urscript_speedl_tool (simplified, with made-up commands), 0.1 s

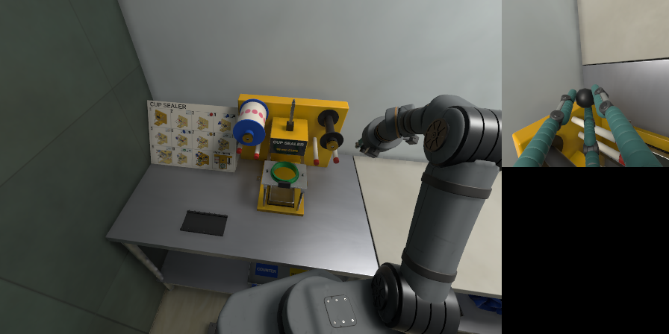R 432 562 630, 20 78 59, 51 43 -75, 36. Base. Head -15 47. Camera 801, 0 73 68, 100 0 0

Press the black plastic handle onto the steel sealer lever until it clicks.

speedl(in_tool([0.063, -0.151, -0.080, 0.55, 0.31, -0.34]), a=5)
rq_move(255)
set_base([0.000, 0.000, 0.00])
set_head([0.00, 0.00])
